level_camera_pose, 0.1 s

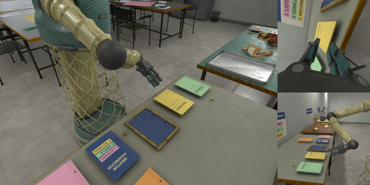R 117 574 859, 60 43 -67, -30 90 32, 33. Base. Camera 653, 0 61 79, 100 0 0
R529643465560543433470590532033 B500500500

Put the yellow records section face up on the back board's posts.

R530645464561541432472591530033
